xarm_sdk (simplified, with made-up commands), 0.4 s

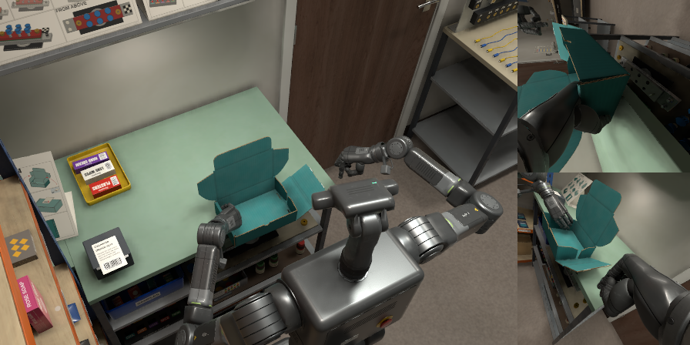R 424 -316 978, 8 30 -95, 73 63 27, 0, tips 21 44 80, 18 47 124, 6 44 75, -10 40 66, -22 39 60. L 504 91 882, 73 6 -68, 3 99 11, 3, tips 15 -38 124, 21 -56 125, 5 -56 124, -12 -53 120, -27 -55 109. Base. Camera -396 459 2360, 54 -30 -78, -47 -88 2
right.set_servo_cartesian([424.1, -316.2, 978.3, 164.4, -9.7, 133.7])
right.set_gripper_position(0)
right.move_thumb(20.9, 43.8, 80.3)
right.move_index(17.7, 47.3, 124.4)
right.move_middle(6.1, 43.5, 74.8)
right.move_ring(-9.9, 40.3, 65.9)
right.move_little(-22.4, 38.6, 59.7)
left.set_servo_cartesian([504.2, 90.8, 882.4, 170.8, 46.1, 171.9])
left.set_gripper_position(28)
left.move_thumb(14.7, -37.8, 123.6)
left.move_index(20.9, -56.3, 125.0)
left.move_middle(5.0, -55.6, 124.1)
left.move_ring(-12.4, -53.4, 119.9)
left.move_little(-27.3, -54.6, 108.8)
base.move(0.0, 0.0, 0.0)

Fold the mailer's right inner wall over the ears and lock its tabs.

right.set_servo_cartesian([439.6, -324.5, 978.2, 156.7, -1.4, 149.3])
right.move_thumb(20.9, 43.9, 79.8)
right.move_index(16.9, 47.6, 124.4)
right.move_middle(6.3, 43.9, 75.2)
right.move_ring(-9.9, 39.7, 66.2)
right.move_little(-22.5, 38.6, 59.6)
left.set_servo_cartesian([503.2, 91.3, 875.3, 170.9, 45.7, 171.7])
left.set_gripper_position(0)
left.move_thumb(19.1, -76.1, 101.6)
left.move_index(19.3, -33.5, 113.3)
left.move_middle(5.1, -49.5, 121.4)
left.move_ring(-11.5, -48.1, 117.6)
left.move_little(-27.3, -54.5, 108.8)
base.move(0.1, -0.1, 0.0)
